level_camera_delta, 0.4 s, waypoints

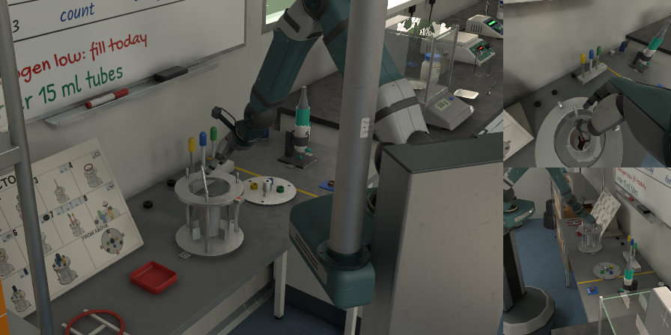R -86 758 1499, -59 80 -13, 12 25 96, 14, tips 15 27 124, 15 69 126, 6 43 74. Base. Camera 956, 1 45 89, 100 -2 0

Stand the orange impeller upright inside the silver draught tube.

R500502506495501496499t500500500i500500500m500500500 B500500500
